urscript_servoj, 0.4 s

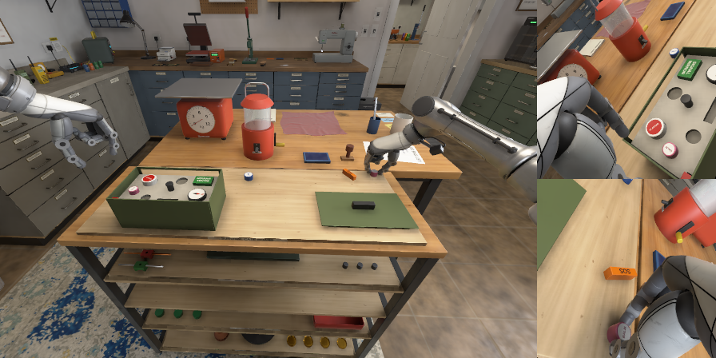R joints 70 55 -53 65 106 -69 -60, 788 -328 873, 16 -4 -99, 26 97 0, 7, tips 16 35 134, 17 68 135, 7 47 78, -11 43 69. L joints 47 97 -24 119 101 -67 12, 560 407 1045, 0 0 -100, -88 48 0, 32, tips 13 -18 134, 16 -84 135, 7 -47 80, -11 -43 72. Torso joints 580. Base. Head 3 36. Camera 143 5 1300, 81 4 -59, 5 -100 0
servoj([1.2220, 0.9580, -0.9223, 1.1257, 1.8577, -1.2081, -1.0391]) # right
rq_move(238) # right
set_thumb([0.016, 0.035, 0.134]) # right
set_index([0.017, 0.068, 0.135]) # right
set_middle([0.007, 0.047, 0.078]) # right
set_ring([-0.011, 0.043, 0.069]) # right
servoj([0.8161, 1.6880, -0.4184, 2.0709, 1.7665, -1.1677, 0.2150]) # left
rq_move(177) # left
set_thumb([0.013, -0.018, 0.134]) # left
set_index([0.016, -0.084, 0.135]) # left
set_middle([0.007, -0.047, 0.080]) # left
set_ring([-0.011, -0.043, 0.072]) # left
set_torso([0.580])
set_base([0.000, 0.000, 0.0000])
set_head([0.0455, 0.6290])

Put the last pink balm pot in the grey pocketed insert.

servoj([1.2667, 0.9836, -0.9124, 1.2075, 1.8484, -1.2346, -0.9396]) # right
rq_move(255) # right
set_thumb([0.017, 0.052, 0.129]) # right
set_index([0.019, 0.053, 0.130]) # right
set_middle([0.007, 0.047, 0.073]) # right
set_ring([-0.011, 0.044, 0.064]) # right
servoj([0.8149, 1.6895, -0.4178, 2.0712, 1.7677, -1.1663, 0.2142]) # left
set_ring([-0.011, -0.043, 0.071]) # left
set_base([0.000, 0.000, -0.0002])
